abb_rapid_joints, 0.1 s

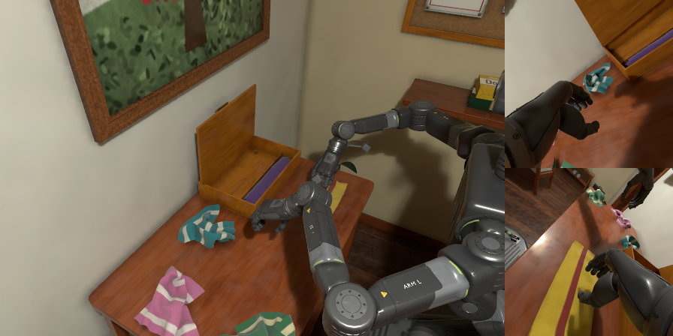R joints 79 51 -84 92 109 -57 -51, 484 -167 60, 1 3 -100, 12 99 3, 44, tips 15 18 124, 21 76 125, 4 76 125, -13 77 122, -27 79 109. L joints 85 50 -78 110 49 -75 63, 548 197 158, 10 0 -99, -99 0 -10, 37, tips 15 -21 124, 21 -73 125, 4 -73 125, -13 -73 122, -27 -75 109. Torso joints 262. Camera 237 894 982, 37 -69 -62, -88 -47 0
T_ROB_R: MoveAbsJ [78.6,50.6,-83.7,92.5,109.1,-57.2,-51.2], vmax, fine, tool0;
T_ROB_R: g_MoveTo 43.7;
T_ROB_R: Set_thumb [15.1,17.6,124.4];
T_ROB_R: Set_index [20.7,76.4,125.4];
T_ROB_R: Set_middle [3.9,76.2,125.0];
T_ROB_R: Set_ring [-12.7,76.7,121.9];
T_ROB_R: Set_little [-27.1,78.7,109.0];
T_ROB_L: MoveAbsJ [85.0,50.1,-78.5,110.5,48.8,-74.8,62.9], vmax, fine, tool0;
T_ROB_L: g_MoveTo 36.6;
T_ROB_L: Set_thumb [15.3,-21.0,124.1];
T_ROB_L: Set_index [20.9,-72.7,124.9];
T_ROB_L: Set_middle [3.8,-72.6,125.1];
T_ROB_L: Set_ring [-12.5,-73.4,121.8];
T_ROB_L: Set_little [-27.5,-75.1,109.1];
Set_torso [261.8];

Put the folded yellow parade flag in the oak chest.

T_ROB_R: MoveAbsJ [79.1,47.1,-84.0,88.6,110.5,-61.3,-56.7], vmax, fine, tool0;
T_ROB_R: g_MoveTo 43.4;
T_ROB_R: Set_thumb [15.2,17.7,124.4];
T_ROB_R: Set_index [20.7,76.5,125.4];
T_ROB_R: Set_middle [4.0,75.8,125.0];
T_ROB_R: Set_ring [-12.7,76.3,121.8];
T_ROB_R: Set_little [-27.1,78.9,109.0];
T_ROB_L: MoveAbsJ [85.2,51.5,-77.8,107.7,50.9,-73.1,58.8], vmax, fine, tool0;
T_ROB_L: g_MoveTo 36.5;
T_ROB_L: Set_thumb [15.4,-21.3,124.1];
T_ROB_L: Set_index [20.9,-72.8,124.9];
T_ROB_L: Set_middle [3.9,-72.2,125.0];
T_ROB_L: Set_ring [-12.5,-73.5,121.8];
T_ROB_L: Set_little [-27.4,-74.8,109.1];
